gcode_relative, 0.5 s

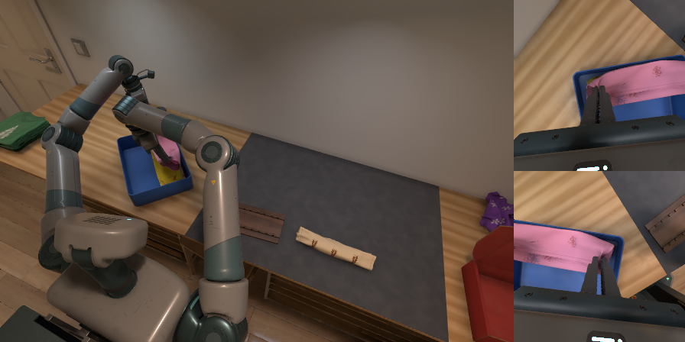R 510 248 1059, 23 -11 -97, -64 -77 -7, 8. L 675 415 1065, 10 -25 -96, -67 -73 12, 3. Base. Camera -41 -351 1820, 63 25 -74, 40 -92 3

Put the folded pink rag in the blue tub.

T1 G91 G1 X0.1 Y0.8 Z-43.0 A0.0 B0.0 C0.0 S6.3
T2 G91 G1 X-0.4 Y1.0 Z-42.3 A0.0 B0.0 C0.0 S5.7
